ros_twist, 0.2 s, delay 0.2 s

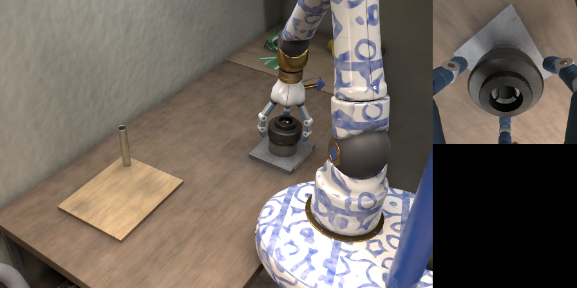R 256 -295 87, 0 0 -100, -16 99 0, 106, tips 0 -61 147, 53 31 147, -53 31 147. Base. Camera 68 760 817, 27 -75 -60, -94 -35 1

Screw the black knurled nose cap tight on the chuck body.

twist: {linear: {x: 0.000, y: 0.000, z: 0.000}, angular: {x: 0.00, y: 0.00, z: 0.00}}
gripper: {position: 0.106}
thumb: {thumb_x: 0.000, thumb_y: 0.000, thumb_z: 0.000}
index: {index_x: 0.000, index_y: 0.000, index_z: 0.000}
middle: {middle_x: 0.000, middle_y: 0.000, middle_z: 0.000}
cmd_vel: {linear: {x: 0.000, y: 0.000}, angular: {z: 0.00}}
